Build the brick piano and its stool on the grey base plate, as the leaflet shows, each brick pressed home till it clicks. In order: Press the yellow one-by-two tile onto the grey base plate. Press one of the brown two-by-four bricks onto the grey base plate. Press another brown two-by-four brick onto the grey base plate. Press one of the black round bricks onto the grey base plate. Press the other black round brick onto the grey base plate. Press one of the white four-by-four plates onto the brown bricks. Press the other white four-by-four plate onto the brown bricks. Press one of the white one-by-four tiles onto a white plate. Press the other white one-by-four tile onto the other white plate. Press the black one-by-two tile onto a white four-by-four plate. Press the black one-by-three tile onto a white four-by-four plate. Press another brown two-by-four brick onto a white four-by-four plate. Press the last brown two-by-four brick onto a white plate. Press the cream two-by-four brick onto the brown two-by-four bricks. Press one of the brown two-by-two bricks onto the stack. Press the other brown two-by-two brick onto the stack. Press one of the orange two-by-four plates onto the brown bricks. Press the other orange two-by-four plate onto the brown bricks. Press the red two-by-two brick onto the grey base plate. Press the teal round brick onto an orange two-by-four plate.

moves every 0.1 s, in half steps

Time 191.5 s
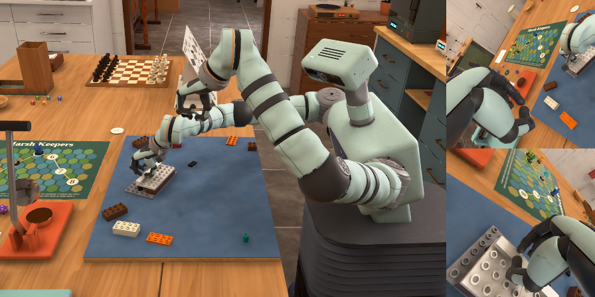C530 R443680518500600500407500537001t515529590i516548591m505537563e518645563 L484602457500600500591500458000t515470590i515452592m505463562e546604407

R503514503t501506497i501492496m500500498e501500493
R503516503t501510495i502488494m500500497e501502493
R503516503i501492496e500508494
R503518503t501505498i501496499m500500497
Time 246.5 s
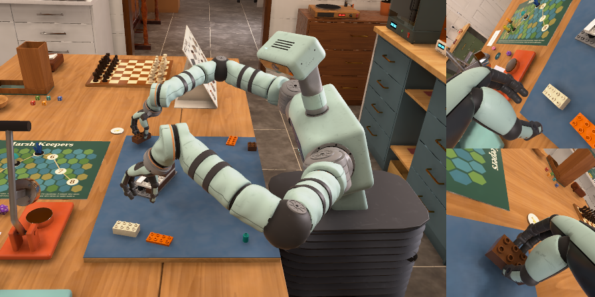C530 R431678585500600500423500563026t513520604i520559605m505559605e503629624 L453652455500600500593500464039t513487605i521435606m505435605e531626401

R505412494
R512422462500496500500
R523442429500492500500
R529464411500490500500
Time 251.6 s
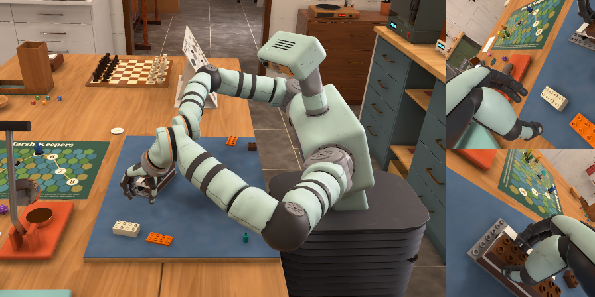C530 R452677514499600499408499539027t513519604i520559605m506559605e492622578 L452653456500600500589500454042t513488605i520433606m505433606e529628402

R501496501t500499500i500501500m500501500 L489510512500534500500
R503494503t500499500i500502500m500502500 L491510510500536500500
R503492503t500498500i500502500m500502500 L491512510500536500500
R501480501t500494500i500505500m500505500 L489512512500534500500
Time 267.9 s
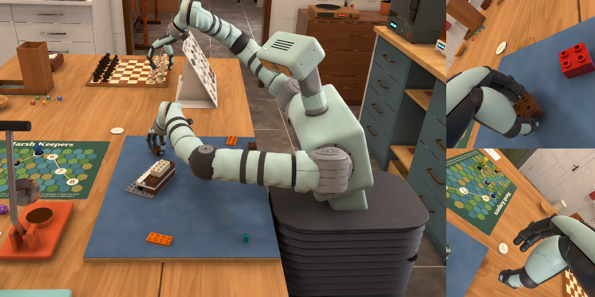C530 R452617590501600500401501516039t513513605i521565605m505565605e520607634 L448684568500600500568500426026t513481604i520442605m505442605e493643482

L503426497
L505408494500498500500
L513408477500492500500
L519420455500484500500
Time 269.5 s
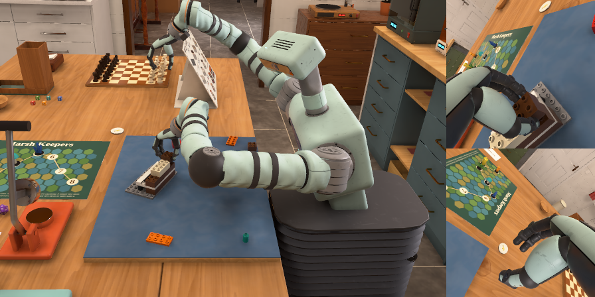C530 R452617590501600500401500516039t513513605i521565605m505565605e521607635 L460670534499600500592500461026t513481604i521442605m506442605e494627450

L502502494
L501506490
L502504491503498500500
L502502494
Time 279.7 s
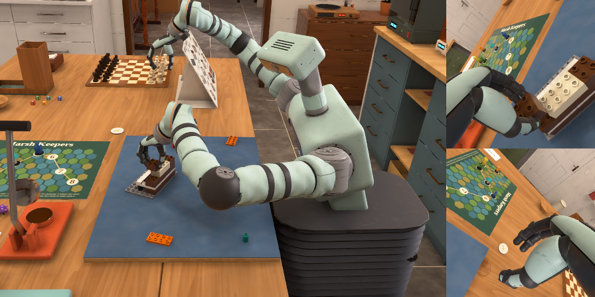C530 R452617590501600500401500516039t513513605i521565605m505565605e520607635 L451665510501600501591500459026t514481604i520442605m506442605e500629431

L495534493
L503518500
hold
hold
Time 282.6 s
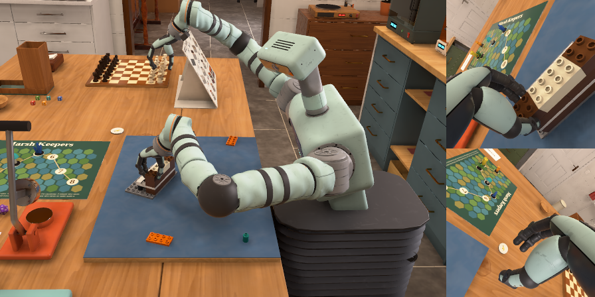C530 R452617590501600500401500516039t513513605i521565605m505565605e520607634 L451673510499600498591500459027t514482604i520442605m506442605e500633432

Lt500501500i500498500m500498500
L504496498t500501500i500498500m500498500
L503492497t500502500i500497500m500497500
L501478499t500504500i500496500m500495500
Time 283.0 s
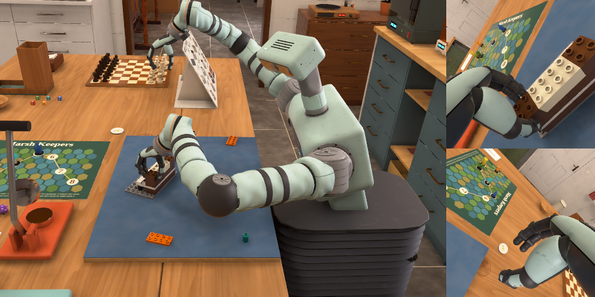C530 R452617590501600500401500516039t513513605i521565605m505565605e520607634 L451673510499600498591500459032t513484604i520439605m506439605e500633432

L503462497t500503500
L503442484
L504430463i500499500
L505442435t499500500
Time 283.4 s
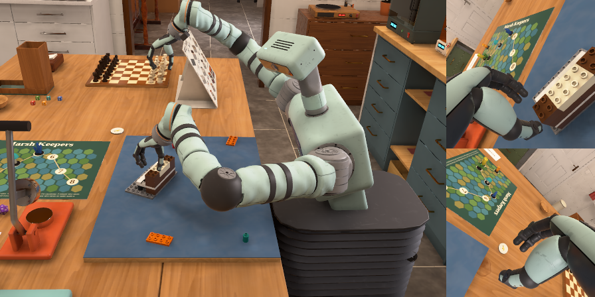C530 R452617590501600500401500516039t513513605i521565605m505565605e520607635 L451661506499600498591500459038t513486604i520436605m506435605e502627429

L505458410
L505472398501500499500
L505478395
L505480395
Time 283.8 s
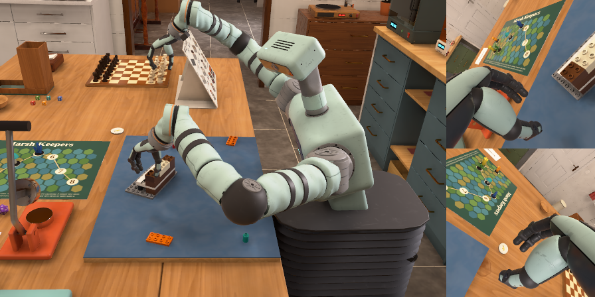C530 R452617590501600500401500516039t513513605i521565605m505565605e520607635 L452655485499600499591500459038t512486604i520436605m506435605e514625414

L505482398
L507486396
L505486395
L504488396500500500500
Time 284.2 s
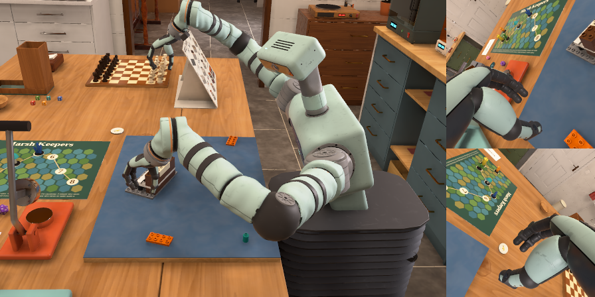C530 R452617590501600500401500516039t513513605i521565605m505565605e520607635 L452652461499600499591500459038t512486604i520436605m506435605e527625403

L504490396
L505492395
L505492398500500497500
L506494401
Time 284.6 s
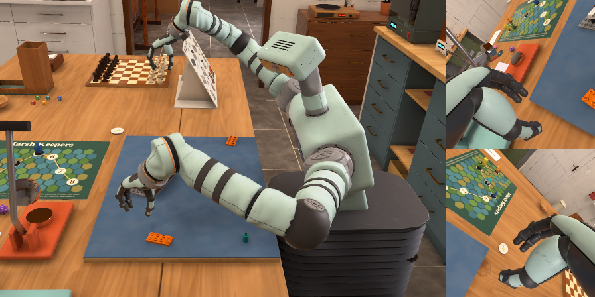C530 R452617590500600500401500516039t513513605i521565605m505565605e520607634 L453650438500600500591500458038t512486604i520436605m506435605e539624398

L505500408500500500500
L504506426
L504508447
L504504474
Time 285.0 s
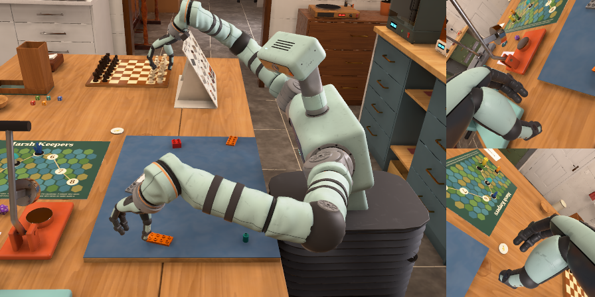C530 R452617590500600500401500516039t513513605i521565605m505565605e520607634 L454652421500600501591501458038t512486604i520436605m506435605e545623396

hold
L501498501
hold
hold
Rt500498500i499504501m500496498 L504496501
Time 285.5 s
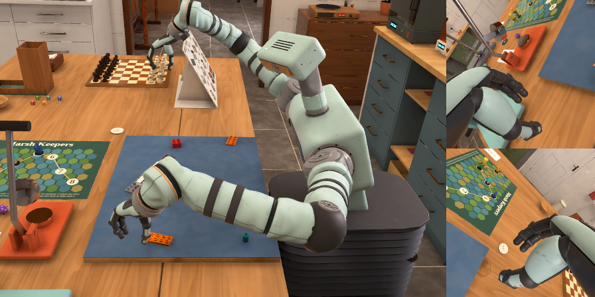C530 R452617590501600500401500516039t513513605i521565605m505565605e520607634 L454652420500600500591500458038t512486604i520436605m506435605e545623396

Rt500490501i497512502m499483489
Rt500482500i496516501m499476476
Rt500480499i495518498m500477465
Rt500485498i495512497m501488470
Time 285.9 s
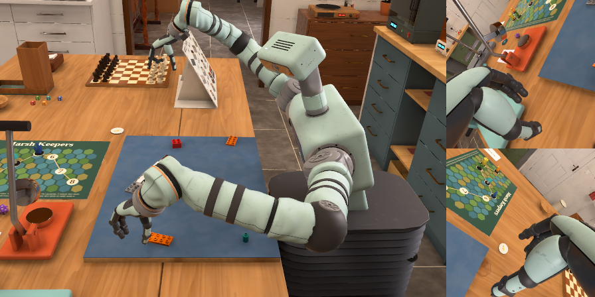C530 R452617590501600500401500516054t513494605i516585606m504538575e520607634 L454652420500600500591500458038t512486604i520436605m506435605e545623396

Rm501497484
Rm501498494
Rm500500497
Rm500500497
Re504492498
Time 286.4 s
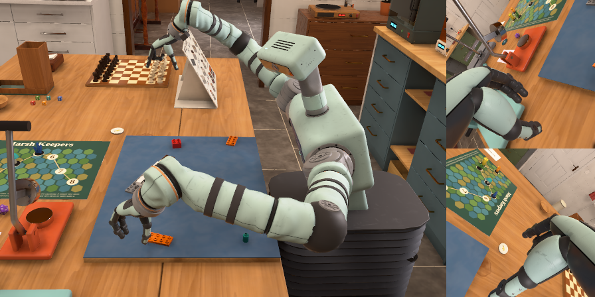C530 R452617590501600500401500516060t513490603i513589604m505537563e520607634 L454652420500600500591500458038t512486604i520436605m506435605e545623396

Re513478498
Re518472498
Re520470496
Re518472495
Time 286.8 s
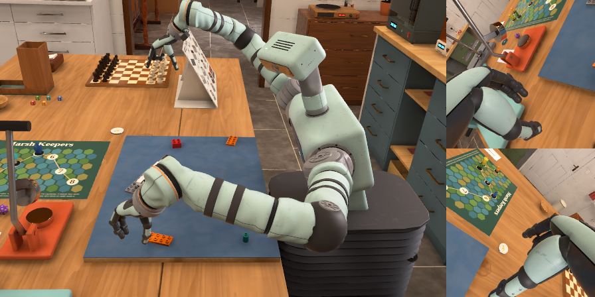C530 R452617590501600501401501516061t513490603i513589604m505537562e525601634 L454652420500600500591500458038t512486604i520436605m506435605e545623396

Re517472493
hold
hold
hold
hold
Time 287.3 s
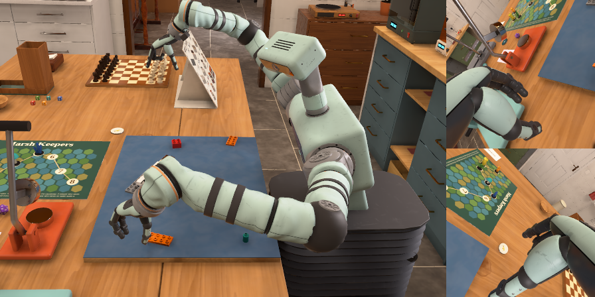C530 R452617590501600500401500516061t513490603i513589604m505537562e527598634 L454652420500600500591500458038t512486604i520436605m506435605e545623396

L501496501 B497502500
B488510499
B476519498
B466526498
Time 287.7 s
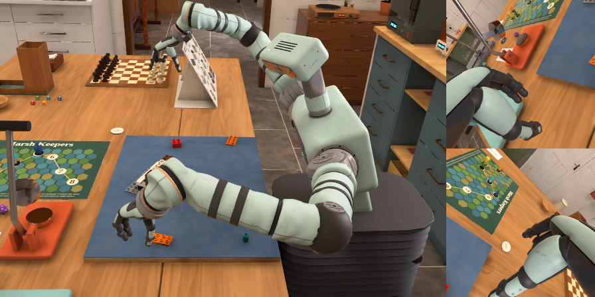C530 R456618587501600500401501516061t513490603i513589604m505537562e534598630 L458652418500600500591499458038t512486604i520436605m506435605e550623392

B461531498
B460532498
B464528498
B473521498
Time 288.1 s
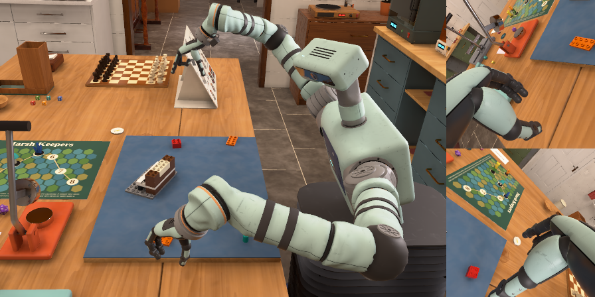C530 R476616573500600501401500517061t513490603i513589604m505537562e551598617 L476652403499600501591501458038t512486604i520436605m506435605e566623379

B485512499
hold
hold
hold
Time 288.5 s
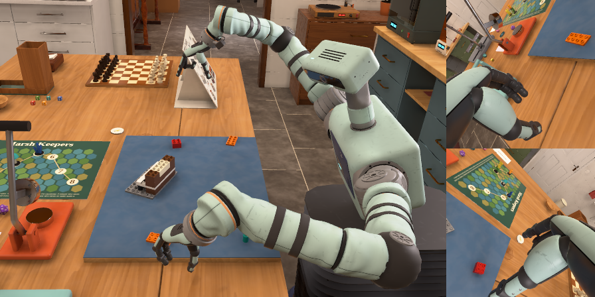C530 R478617571501600500401501517061t513490603i513589604m505537562e555598614 L478652402500600500590500457038t512486604i520436605m506435605e569623376

hold
hold
hold
hold
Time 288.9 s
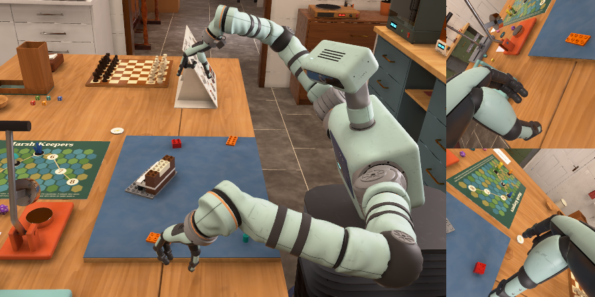C530 R479617571500600500401500517061t513490603i513589604m505537562e555598614 L479652401500600500590500457038t512486604i520436605m506435605e570623376

hold
R513510509t500508500i500495501
R528524517497502500500t500512497i499490498
R541538526496502502500t500515491i500489495
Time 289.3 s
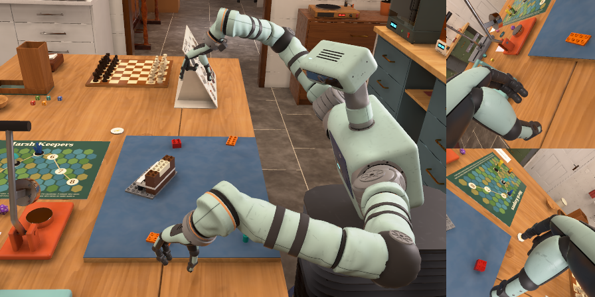C530 R481620573500600500402500518051t513497604i513583605m505537562e557599617 L479652401500600500590500457038t512486604i520436605m506435605e570623376

R549552533496502502500t500513487i500488487
R555562538494504500500t500510490i500489489
R556566539493504499500t500502499i500498500
R557566538494504500500t500508499i501493499m500500498
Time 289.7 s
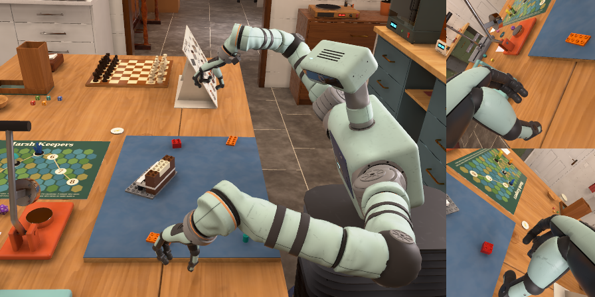C530 R493634580499600496402500520030t513510592i513569594m505537562e570608628 L479652401500600500590500457038t512486604i520436605m506435605e570623376

R557568538494504500500t500502498i500498497m500499500
R557570538493502499500t500504498i501495497m500500499
R555570538493502499500t500509498i501491496m500500498
R553572537494504500500t500498499i500501499m500500501
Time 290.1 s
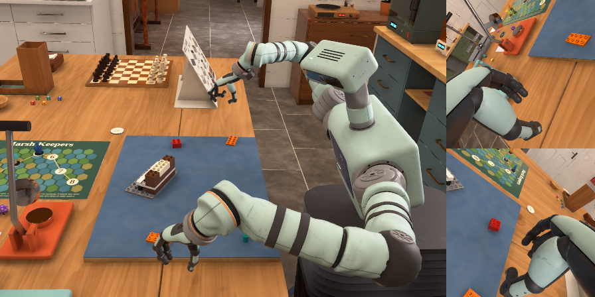C530 R505650588497600491403500522022t513515591i514563592m505537561e587617635 L479652401500600500590500457038t512486604i520436605m506435605e570623376

R549576533496504499500
R537580525497502500500e547528504
R525584517
R515582508499500499500
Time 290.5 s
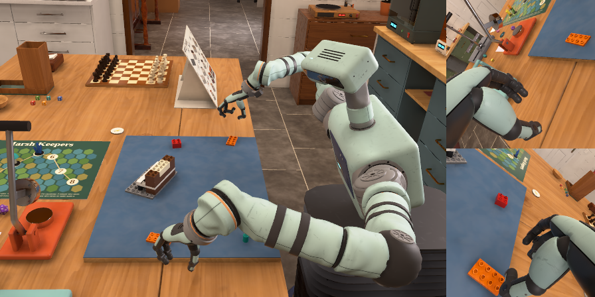C530 R513669594497599489403499524027t513512590i513566591m505536563e599623636 L479652401500600500590500457038t512486604i520436605m506435605e570623376

R506574502
R503556500
R503538500
R503518500
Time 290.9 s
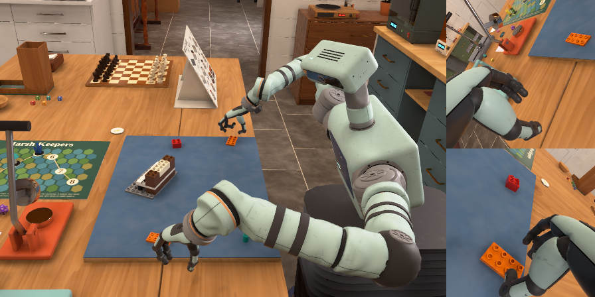C530 R513682594498599488403500524027t513512590i513567591m505536563e598623636 L479652402500600500590500457038t512486604i520436605m506435605e570623376

hold
hold
hold
hold
R500496503
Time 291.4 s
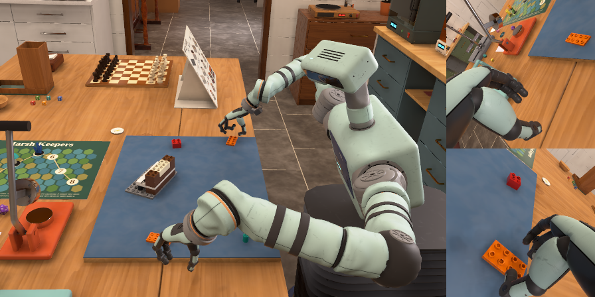C530 R514683594497599488403500524027t513512590i513567591m505536563e598622636 L479652401500600500590500457038t512486604i520436605m506435605e570623376

hold
hold
R501496501
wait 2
R503512497
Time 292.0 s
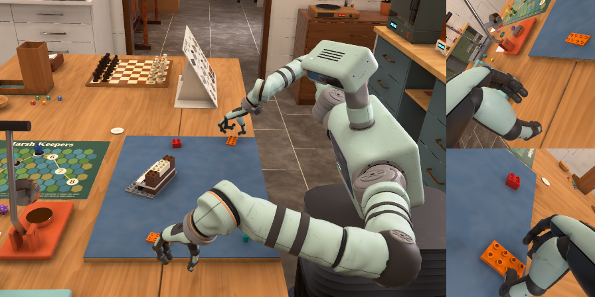C530 R513683594497599488403500524027t513512590i513567591m505536563e598622636 L479652401500600500590500457038t512486604i520436605m506435605e570623376

R504526496499502501500
R505528497
R503522500
R501516501
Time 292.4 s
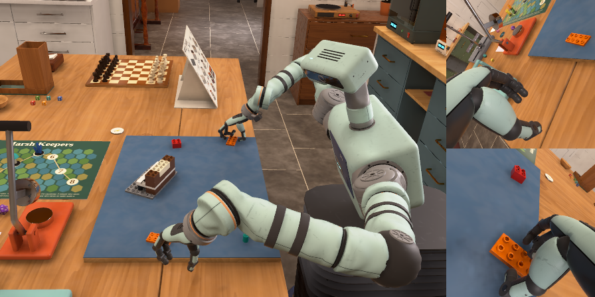C530 R514690594497599488403500525027t513512590i513567591m505536563e595622636 L479652401500600500590500457038t512486604i520436605m506435605e570623376

R503512500
hold
hold
hold
Rt500501500i500497500 L501496501
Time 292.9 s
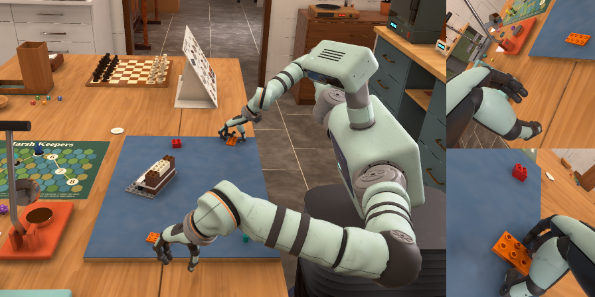C530 R514690594497599488403500525027t513512590i513567591m505536563e594622636 L479652401500600500590500457038t512486604i520436605m506435605e569623376

Rt500504500i500495500
hold
Rt501504500i501495500
Ri501495500
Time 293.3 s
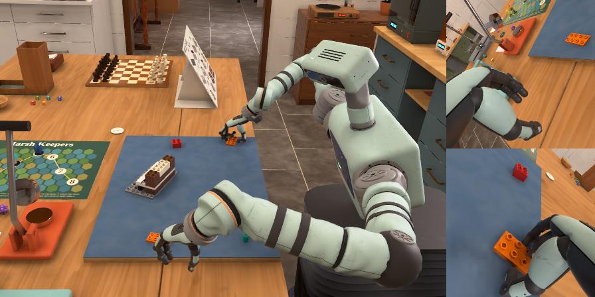C530 R514690594497599488403500525023t513513590i514562591m505536563e594622636 L479652401500600500590500457038t512486604i520436605m506435605e569623376

Rt501504500i501495500
Ri500495500
Rt500504500i500495500
hold
Rt500501500i500499500
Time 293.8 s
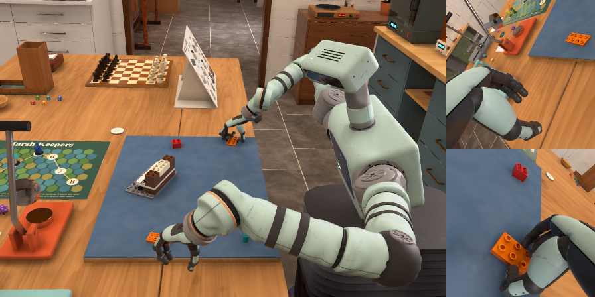C530 R514690594497599488403500525018t514517590i514558591m505536563e594622636 L479652401500600500590500457038t512486604i520436605m506435605e570623376

Rt500503500i501496499m500500498
Rt500507499i501492497m500500497
Rt500508498i501491496
Rt501509498i502490496m500500497
Rm500500497
hold
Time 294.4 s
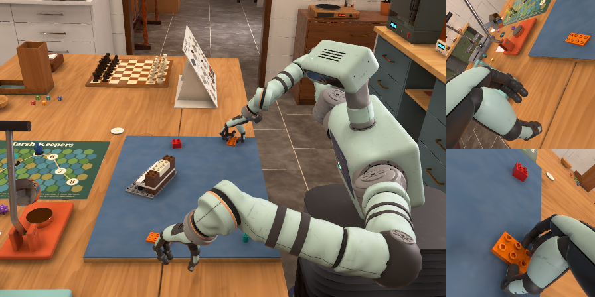C530 R514690594497599488403500525016t514518590i515558591m505536558e595622636 L479652401500600500590500457038t512486604i520436605m506435605e569623376

Rm500500497
R499498501
R499492501
R500478500i501489496m500500498
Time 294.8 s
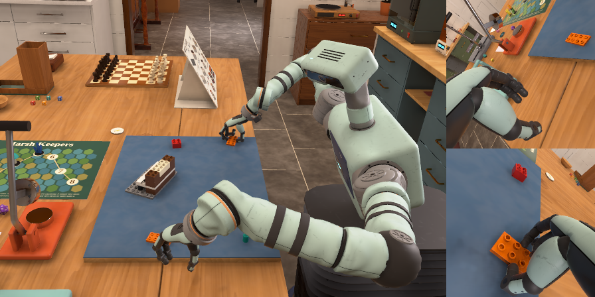C530 R513690594497599488403500525016t514518591i515558591m505537555e595622636 L479652401500600500590500457038t512486604i520436605m506435605e569623376

R503460500
R504436501e518508500
R503416500m500501499e516508501
R494408492e494500500
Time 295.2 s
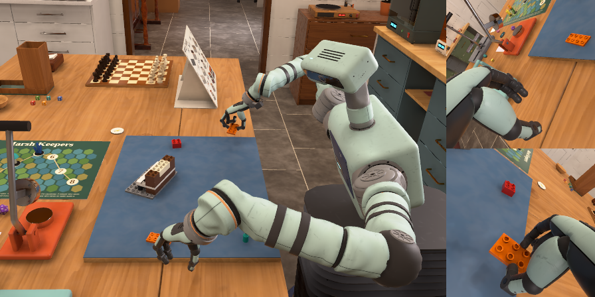C530 R513674594496599488403500525017t515518591i514557592m505537554e599623636 L479652401500600500590500457038t512486604i520436605m506435605e570623376

R483410480500502500500
R462434455499504499500
R442460432497504497500
R435476423496504499500
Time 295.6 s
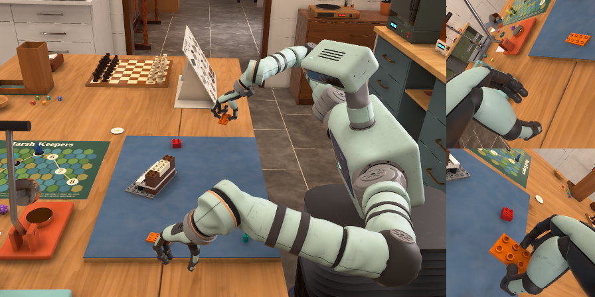C530 R503662582498599486404502528017t515518592i514557592m505537553e585618635 L479652402500600500590500457038t512486604i520436605m506435605e570623376

R433484422496506502500
R435488420496506502500
R435492420496506502500e395468444
R433496419494506500500e401472436
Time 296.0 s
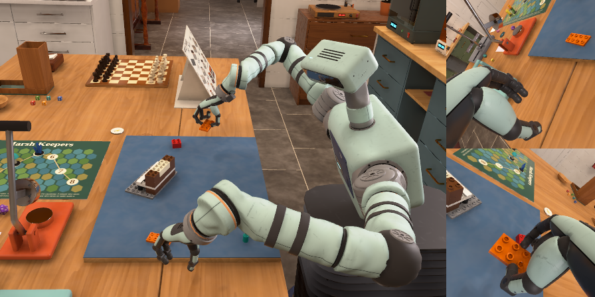C530 R488660564498599484405503532017t515518592i514557592m505537553e561610625 L479652401500600500590500457038t512486604i520436605m506435605e570623376

R433498419494504500500e408482432
R433502422497504500500e414490426
R432504423497506500500t499509496i502490496m500500499e419498422
R432508423496506502500e426502418
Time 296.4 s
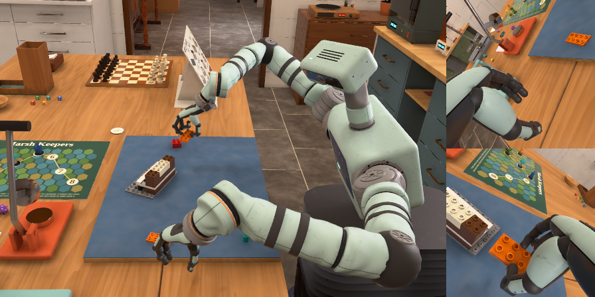C530 R472661546499598481407506536017t514518592i514557592m505538553e542606608 L479652401500600500590500457038t512486604i520436605m506435605e570623376

R436512424496506502500
R442516432496504502500
R449522443496504502500
R465528464
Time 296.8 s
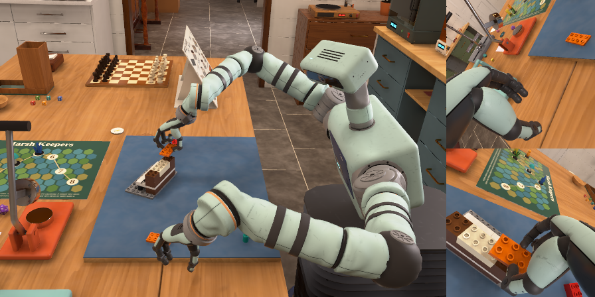C530 R460666531499598479408508539017t514518592i515557592m505537552e529609592 L479652401500600500590500457038t512486604i520436605m506435605e570623376

R483526483497502503500
R494516498
hold
hold
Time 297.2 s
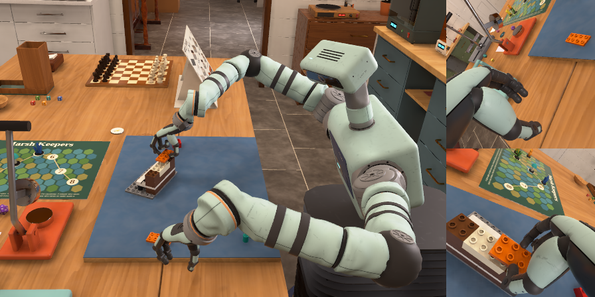C530 R458669530498598478408507539017t514518592i515557592m505537552e527611589 L479652401500600500590500457038t512486604i520436605m506435605e570623376

R501498501
hold
R501504501493502499500
R504508501489504498500
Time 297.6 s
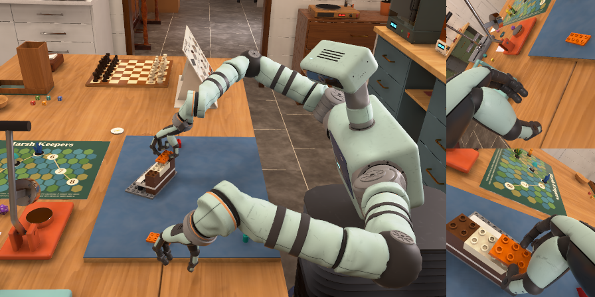C530 R458670529498597475409509540017t514518592i515557592m505537552e527612589 L479652401500600500590500457038t512486604i520436605m506435605e570623376

R504506501
R503502503499500499500
R501500501
R501500501
